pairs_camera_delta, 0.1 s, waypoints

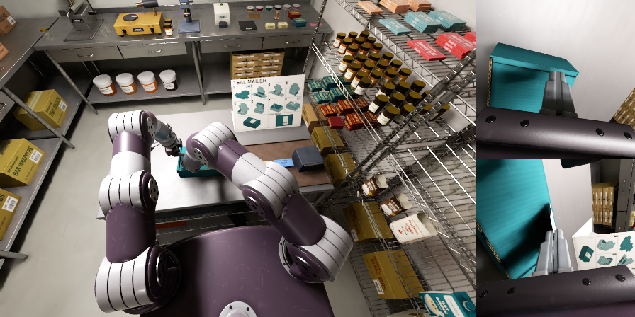R -175 -42 914, -4 -25 97, -3 -97 -25, 0. L -307 -36 959, -6 29 95, -20 -94 28, 0. Base. Head -8 56. Camera 901, 0 -56 -83

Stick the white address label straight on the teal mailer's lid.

R: position x=+2 y=+35 z=+14 rotation rx=+0.0 ry=-0.1 rz=-0.1 grip=-1 | L: position x=+54 y=-11 z=+13 rotation rx=+0.1 ry=+2.7 rz=+4.6 | base forward=+0 left=+0 turn_left=+0.0 | head pan=+0.6 tilt=-0.4
